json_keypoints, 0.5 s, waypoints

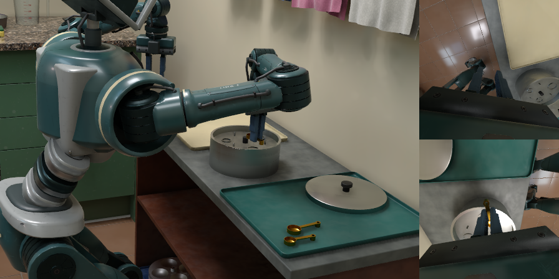R 459 -74 886, 0 0 -100, -100 -5 0, 7. L 340 296 970, 1 0 -100, 79 -61 1, 27. Base. Camera -472 -1311 1441, 50 79 -35, 85 -52 6
{"right": {"points": [459.9, -73.6, 1005.6, 472.8, -73.5, 885.6, 446.0, -74.8, 885.7]}, "left": {"points": [339.0, 296.3, 1090.0, 358.7, 281.8, 970.1, 321.3, 311.0, 969.9]}, "base": [0.0, 0.0, 0.000]}

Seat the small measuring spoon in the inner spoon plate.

{"right": {"points": [448.5, 22.8, 996.1, 458.0, 21.9, 876.1, 438.1, 24.8, 876.1]}, "left": {"points": [339.1, 296.3, 1090.1, 358.8, 281.7, 970.3, 321.4, 310.9, 970.0]}}
